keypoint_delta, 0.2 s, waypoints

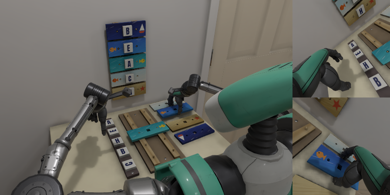R 148 641 958, 0 100 1, -43 -1 90, 60, tips 15 10 124, 24 84 125, 6 84 125, -10 40 61, -21 40 55. L -177 533 684, 1 100 -1, 41 -1 -91, 73, tips 15 -3 124, 24 -90 125, 6 -91 125, -10 -40 66, -21 -39 59. Base. Camera 1617, 0 51 86, 100 0 0

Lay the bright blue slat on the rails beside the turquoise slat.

R490472493495500513508501486t501523497i499488499m500488498r500500497l500500498 L500500499498499505502499496t500500500m500500500r500500500l501500500 B500500500
